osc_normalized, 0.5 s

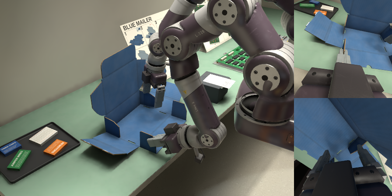R 488 -20 74, 11 -2 -99, 84 -54 10, 89. L 368 177 47, 86 -2 -51, -2 -100 0, 2. Base. Camera -30 865 701, 44 -73 -52, -85 -52 0

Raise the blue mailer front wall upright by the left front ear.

[0.000, 0.000, 0.000, 0.000, 0.000, 0.000, -0.91, 0.034, 0.001, 0.027, 0.005, 0.144, 0.005, 0.99, 0.000, 0.000, 0.000]
